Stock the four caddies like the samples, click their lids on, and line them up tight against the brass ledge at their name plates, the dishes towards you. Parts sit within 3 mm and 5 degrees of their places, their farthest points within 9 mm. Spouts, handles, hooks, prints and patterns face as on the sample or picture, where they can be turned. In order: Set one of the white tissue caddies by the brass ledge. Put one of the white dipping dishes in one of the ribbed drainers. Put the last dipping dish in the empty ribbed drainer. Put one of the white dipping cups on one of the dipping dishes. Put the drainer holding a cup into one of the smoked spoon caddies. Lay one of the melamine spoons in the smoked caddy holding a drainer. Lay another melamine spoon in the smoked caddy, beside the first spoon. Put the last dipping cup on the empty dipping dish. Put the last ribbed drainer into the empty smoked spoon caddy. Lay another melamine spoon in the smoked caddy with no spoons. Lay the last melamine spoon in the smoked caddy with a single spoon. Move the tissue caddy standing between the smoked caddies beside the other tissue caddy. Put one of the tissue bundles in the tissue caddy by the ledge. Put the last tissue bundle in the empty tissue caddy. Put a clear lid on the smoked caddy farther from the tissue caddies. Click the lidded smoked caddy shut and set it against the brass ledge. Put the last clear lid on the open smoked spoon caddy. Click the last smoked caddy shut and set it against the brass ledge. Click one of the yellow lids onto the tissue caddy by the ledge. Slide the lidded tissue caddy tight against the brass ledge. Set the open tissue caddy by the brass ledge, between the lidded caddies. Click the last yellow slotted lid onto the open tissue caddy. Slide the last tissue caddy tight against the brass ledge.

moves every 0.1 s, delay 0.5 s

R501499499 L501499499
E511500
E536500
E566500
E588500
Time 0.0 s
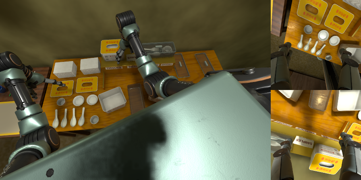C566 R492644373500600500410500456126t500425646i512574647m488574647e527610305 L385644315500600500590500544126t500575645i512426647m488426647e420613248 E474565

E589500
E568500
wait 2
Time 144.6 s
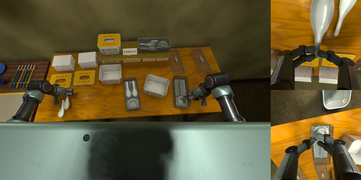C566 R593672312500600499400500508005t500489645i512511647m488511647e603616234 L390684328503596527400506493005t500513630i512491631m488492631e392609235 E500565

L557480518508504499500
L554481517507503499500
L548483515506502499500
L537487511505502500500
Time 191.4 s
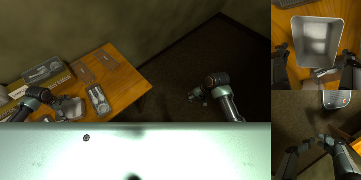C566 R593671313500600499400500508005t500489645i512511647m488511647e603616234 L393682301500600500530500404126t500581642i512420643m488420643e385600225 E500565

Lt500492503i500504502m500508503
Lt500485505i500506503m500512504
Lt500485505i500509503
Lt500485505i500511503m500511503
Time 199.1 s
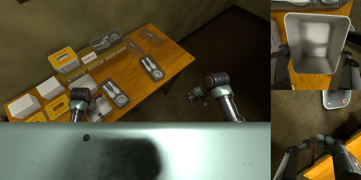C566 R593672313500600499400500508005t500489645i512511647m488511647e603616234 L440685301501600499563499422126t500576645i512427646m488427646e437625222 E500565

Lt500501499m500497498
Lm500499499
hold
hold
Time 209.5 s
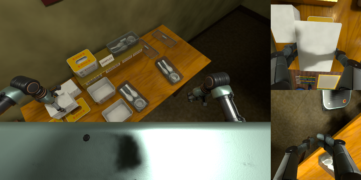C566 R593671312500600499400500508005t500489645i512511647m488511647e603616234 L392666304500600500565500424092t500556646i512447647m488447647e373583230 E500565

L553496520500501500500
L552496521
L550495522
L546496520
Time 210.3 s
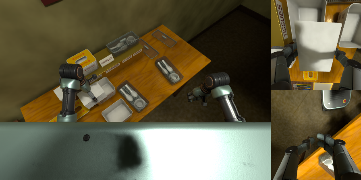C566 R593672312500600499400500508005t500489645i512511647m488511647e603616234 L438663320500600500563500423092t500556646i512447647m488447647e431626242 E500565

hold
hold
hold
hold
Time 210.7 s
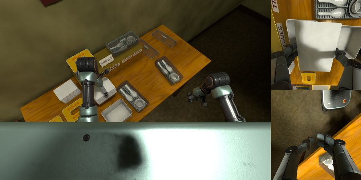C566 R593672312500600499400500508005t500489645i512511647m488511647e602616233 L452662326500600500563500423092t500556646i512447647m488447647e453626250 E500565

hold
L498500499
hold
hold
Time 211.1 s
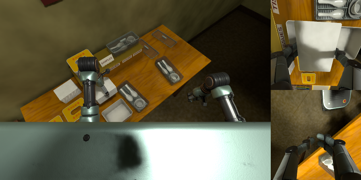C566 R593672312500600499400500508005t500489645i512511647m488511647e603616234 L452662327500600500563500423092t500556646i512447647m488447647e455626250 E500565

hold
hold
hold
hold
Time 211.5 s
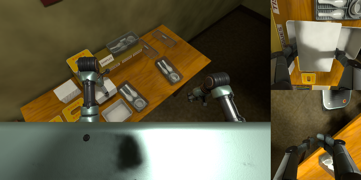C566 R593672312500600499400500508005t500489645i512511647m488511647e603616234 L452662327500600500563500423092t500556646i512447647m488447647e454626250 E500565

hold
L494499505
L487500512
L480502519
L476504522
L480507518
L487511511
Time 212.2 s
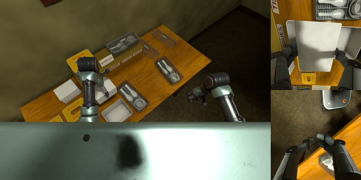C566 R593672312500600499400500508005t500489645i512511647m488511647e603616234 L452662327500600500563500423092t500556646i512447647m488447647e454626250 E500565

L494520504
L499527500
L500529498
L500526499
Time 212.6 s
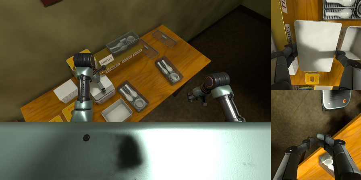C566 R593672312500600499400500508005t500489645i512511647m488511647e603616234 L445663334500600500563500423092t500556646i512447647m488447647e445625257 E500565

L499519499
L499512499t500494501i500504500m500504501
L499505499t500498500i500501500m500501500
Lt500501500i500499500m500499500
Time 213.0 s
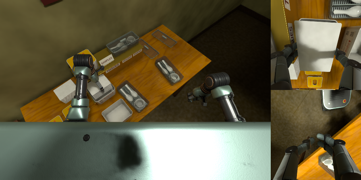C566 R593672312500600499400500508005t500489645i512511647m488511647e603616233 L442672337500600500563500423092t500556646i512447647m488447647e441625259 E500565

Lt500502500i500498500m500498500
Lt500503500i500497500m500497500
Lt500503500i500497500m500497500
Lt500503500
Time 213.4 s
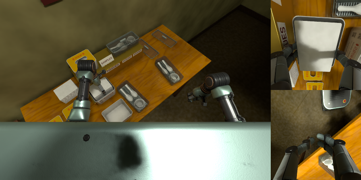C566 R593672312500600499400500508005t500489645i512511647m488511647e603616234 L442681337500600500563500423092t500556646i512447647m488447647e442625258 E500565

Lt500501500i500498500m500498500
hold
hold
Li500499500m500499500
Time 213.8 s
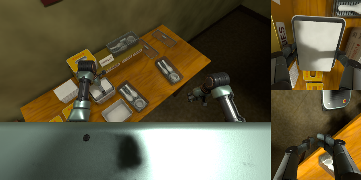C566 R593672312500600499400500508005t500489645i512511647m488511647e603616234 L441681337500600500563500423097t500559646i512445647m488445647e441625258 E500565

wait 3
L500493499
L499487498t500504500i500495500m500495500
L495481495t500506500i500493500m500493500
L488480489m500494499
L476484479500499500500
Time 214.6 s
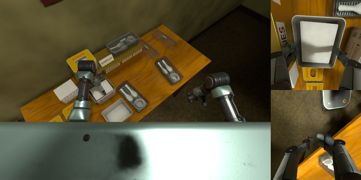C566 R593672312500600499400500508005t500489645i512511647m488511647e603616234 L441681337500600500563500423102t500560646i512442647m488442647e441625258 E500565

L465492469
L457499463500499499500m500499500
L454503464500498499500
L450505471
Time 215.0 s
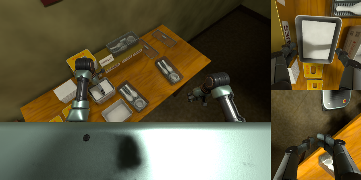C566 R593672312500600499400500508005t500489645i512511647m488511647e603616233 L440675336500600500563500423111t500565646i512437647m488437647e441625257 E500565

L446507481500499500500
L445508498500498500500
L447507513
L449506526500498500500
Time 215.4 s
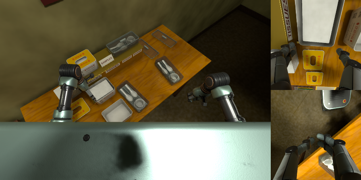C566 R593672312500600499400500508005t500489645i512511647m488511647e603616234 L425673324500600500565500424115t500566646i512435647m488435646e425625247 E500565

L454506533
L459507534
L465509529500499501500
L475510520
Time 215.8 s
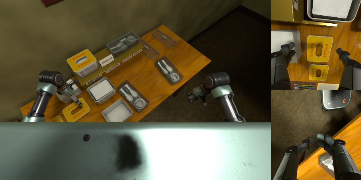C566 R593671313500600499400500508005t500489645i512511647m488511647e603616234 L403676319500600500567500425115t500566646i512435647m488434647e401615239 E500565

L485509512
L494506504
hold
hold
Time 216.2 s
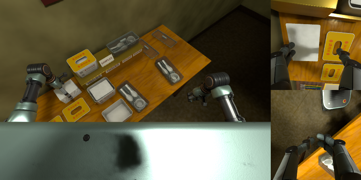C566 R593672312500600499400500508005t500489645i512511647m488511647e603616234 L384679332501600500568499427115t500566646i512435647m488434647e397611253 E500565

hold
hold
hold
L501499500
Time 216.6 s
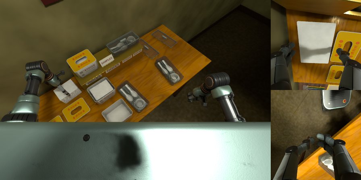C566 R593671312500600499400500508005t500489645i512511647m488511647e603616233 L378683337500600500568500427115t500566646i512435647m488434647e399610262 E500565

L501498500
hold
hold
hold
hold
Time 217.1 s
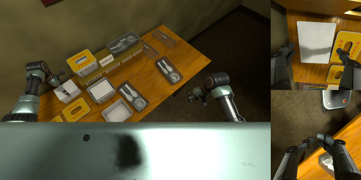C566 R593671312500600499400500508005t500489645i512511647m488511647e603616234 L378683337500600500568500427115t500566646i512435647m488434647e399610262 E500565

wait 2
L500508499
L500517498
L500519498
L500516499
L500509500
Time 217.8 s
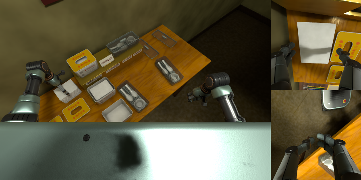C566 R593671312500600499400500508005t500489645i512511647m488511647e603616234 L378683337500600500568500427115t500566646i512435647m488434647e399610262 E500565

hold
hold
L501499498t500496500i500503500m500504500
Lt500495500m500505500
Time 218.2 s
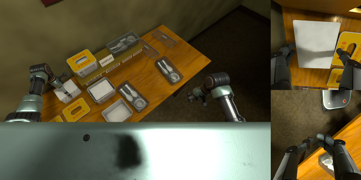C566 R593671312500600499400500508005t500489645i512511647m488511647e603616234 L378690337500600500568500427115t500566646i512435647m488434647e401610264 E500565

Li500503500m500505500
Lt500497500i500503500m500505500
Li500503500m500505500
Lt500498500i500503500m500505500
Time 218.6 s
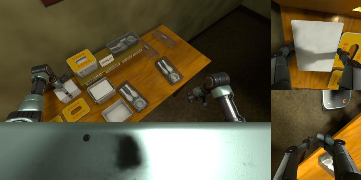C566 R593671312500600499400500508005t500489645i512511647m488511647e603616234 L378691337500600500568500427115t500566646i512435647m488434647e402611265 E500565

Lt500498499i500503499m500501500
Lt500502499i500503499m500499500
Lt500502500i500504500
Lt500497501i500501500m500503500
Lt500492502i500503501m500506501
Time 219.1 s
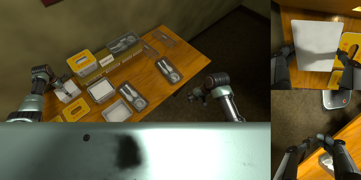C566 R593671312500600499400500508005t500489645i512511647m488511647e603616234 L378691337500600500568500427103t500561646i512440647m488441647e402611265 E500565

Lt500488501i500506501m500509501
Lt500490501i500507501
Li500508501m500509501
Li500508501
Lt500491501i500508501m500509501
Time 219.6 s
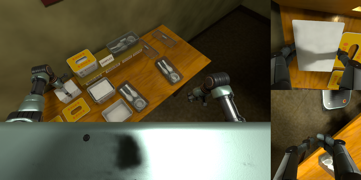C566 R593671312500600499400500508005t500489645i512511647m488511647e603616234 L378691337500600500568500427102t500561645i512443647m488442646e402611265 E500565

Lm500508500
L500497499
L500489499500501499500
L501479499
L502467497500503500500
L504458495500505500500t500490500i500507500m500508500
L508452491500507500500
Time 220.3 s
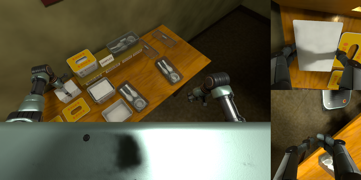C566 R593671312500600499400500508005t500489645i512511647m488511647e603616234 L378691337500600500568500427095t500558646i512446647m488446647e402611265 E500565

L514453486500509500500
L522458479500514500500
L528467473500518500500
L535479467500523499500
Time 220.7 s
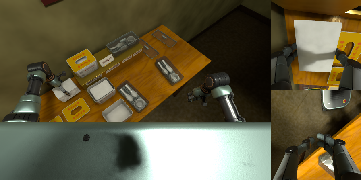C566 R593671312500600499400500508005t500489645i512511647m488511647e603616233 L378683337500600500567500425094t500557646i512446647m488447647e399610261 E500565

L539490467500526499500
L544496472499529499500
L547499481499530500500
L550500495500530500500
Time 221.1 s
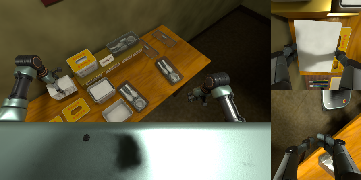C566 R593671312500600499400500508005t500489645i512511647m488511647e603616234 L384664332500600500555501417092t500556646i512447647m488447647e391606252 E500565

L550499508500529500500
L546499521500528500500
L543499529500527500500
L540499532500524500500
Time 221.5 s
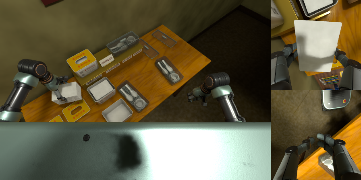C566 R593671312500600499400500508005t500489645i512511647m488511647e603616234 L400658319500600501521501402091t500556646i512447647m488447647e388604241 E500565

L536498530500521500500
L529498524500516500500
L519499516500510500500
L510499508
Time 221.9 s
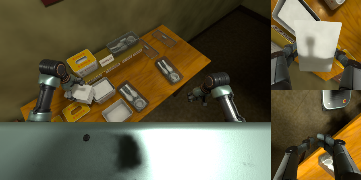C566 R593671313500600499400500508005t500489645i512511647m488511647e603616234 L420659322500600501478501403091t500556646i512447647m488448646e410620245 E500565

hold
L498499498501500500500
hold
L499499499
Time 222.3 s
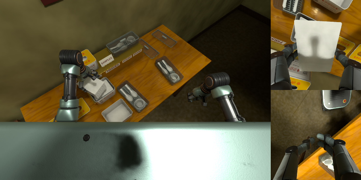C566 R593672312500600499400500508005t500489645i512511647m488511647e603616233 L435658334500600500449500414091t500556646i512447647m488448646e433624258 E500565

hold
hold
B500499502
B500494507
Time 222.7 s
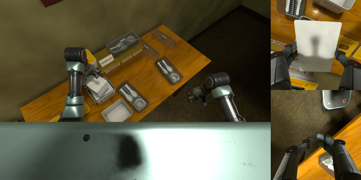C566 R593672312500600499400500508005t500489645i512511647m488511647e603616233 L438658337500600500446500416091t500556646i512447647m488448646e437624261 E500565

B501486515
B502478524
B502471533
B503465541
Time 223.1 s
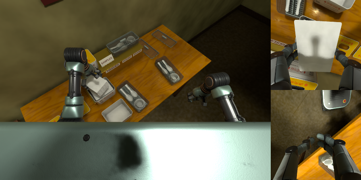C566 R593672312500600499400500508005t500489645i512511647m488511647e603616234 L438658337500600500446500416091t500556646i512447647m488448646e437624260 E500565

B504459547
B505453554
B505448559
B506443565
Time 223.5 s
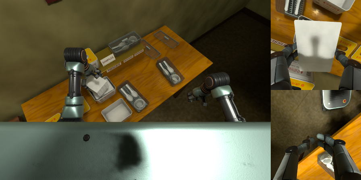C566 R594671312500600499400500508005t500489645i512511647m488511647e605616234 L439659337501600501446501416091t500556646i512447647m488448646e439624261 E500565

B507439570
B508434576
B508433577
B509429582
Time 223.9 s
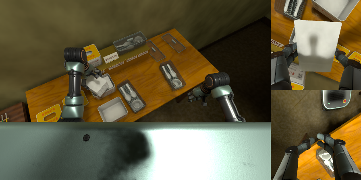C566 R593671312500600499400500508005t500489645i512511647m488511647e603616234 L438658337500600501446501416091t500556646i512447647m488448646e437624261 E500565

B509428583
B509427585
B509427584
B509428583
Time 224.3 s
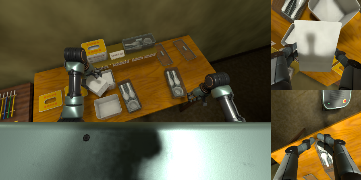C566 R593671313500600499400500508005t500489645i512511647m488511647e603616234 L438658337500600501446501416091t500556646i512447647m488448646e437624261 E500565

B509429581
B509432578
B508435575
B507438572
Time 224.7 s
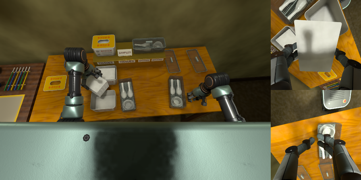C566 R593672313500600499400500508005t500489645i512511647m488511647e603616234 L438658337500600501446501416091t500556646i512447647m488448646e437624261 E500565

B506442567
B506447560
B505452555
B504459548
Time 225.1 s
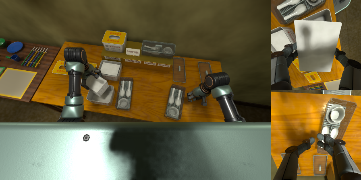C566 R593672313500600499400500508005t500489645i512511647m488511647e602616235 L438658337500600501446501416091t500556646i512447647m488448646e436624261 E500565

B503465540
B502471534
B501478525
B501486517
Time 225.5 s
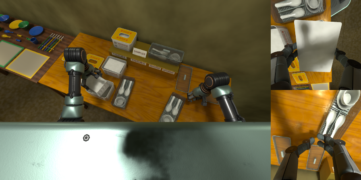C566 R593672313500600499400500508005t500489645i512511647m488511647e602616234 L438658337500600501446501416091t500556646i512447647m488448646e436624261 E500565

B501492509
hold
hold
hold
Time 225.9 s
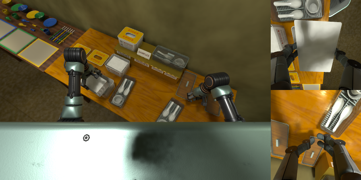C566 R592672312500600499400500508005t500489645i512511647m488511647e602616234 L438658337500600500446500416091t500556646i512447647m488448646e436624260 E500565

hold
hold
L501500499
L501505501500499499500
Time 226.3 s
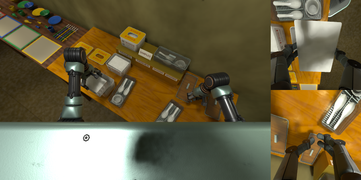C566 R592672312500600499400500508005t500489645i512511647m488511647e602616234 L438658337500600500446500416091t500556646i512447647m488448646e436624260 E500565

L500511502499499499500
L499508501
hold
L500499499
